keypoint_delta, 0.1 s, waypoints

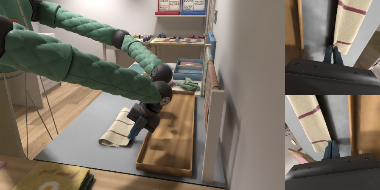R -46 470 743, -49 87 11, 84 50 -19, 2. L -21 466 946, -48 87 10, -85 -49 19, 8. Base. Camera 494, 0 38 93, 100 1 0

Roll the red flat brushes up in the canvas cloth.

R500499500504503499496498500 L500500500504502500496497501 B500500500
